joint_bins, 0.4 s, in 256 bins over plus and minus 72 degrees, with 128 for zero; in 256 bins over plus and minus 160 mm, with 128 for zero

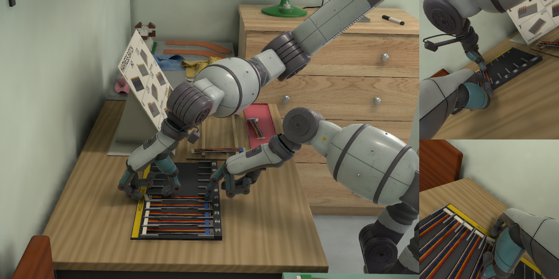R joints 56 12 -65 78 19 -72 54, 716 107 8, -11 -1 -99, 99 10 -11, 29, tips 24 24 133, 25 92 135, 9 54 92. L joints 8 27 -29 122 -4 -70 40, 503 128 13, 8 -1 -100, -100 -1 -8, 0, tips 44 -96 117, 40 -134 150, 7 -50 81. Torso joints 542. Base. Camera 594 1237 697, -1 -91 -42, -100 0 3

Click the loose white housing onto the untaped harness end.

128 128 128 127 128 128 128 61 128 128 128 128 128 128 128 128 128 129 128 128 128 129 127 128 0 128 128 128 128 127 128 128 128 128 128 128 128 128
